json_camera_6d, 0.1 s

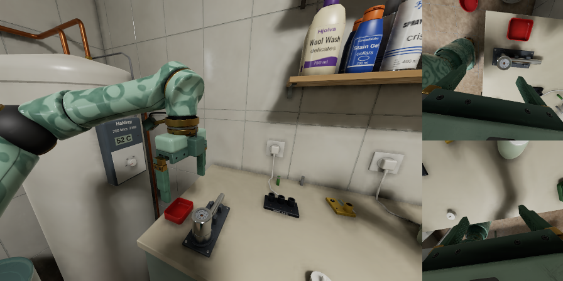R 491 127 216, 0 96 28, 93 11 -36, 110. L -59 97 333, 0 96 29, 53 -24 81, 110. Base. Head 22 16. Camera 408, 0 -96 -28
{"right": {"position": [0.491, 0.127, 0.216], "rotation": [0.376, -0.260, 0.889, 0.926, 0.106, -0.361], "gripper": 0.110}, "left": {"position": [-0.059, 0.097, 0.333], "rotation": [-0.849, -0.153, 0.505, 0.528, -0.243, 0.814], "gripper": 0.110}, "base": [0.000, 0.000, 0.000], "head": [0.386, 0.285]}

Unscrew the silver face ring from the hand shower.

{"right": {"position": [0.492, 0.127, 0.216], "rotation": [0.376, -0.260, 0.889, 0.926, 0.107, -0.361], "gripper": 0.110}, "left": {"position": [-0.059, 0.097, 0.333], "rotation": [-0.849, -0.154, 0.505, 0.528, -0.243, 0.814], "gripper": 0.110}, "base": [0.015, 0.032, -0.014], "head": [0.386, 0.285]}
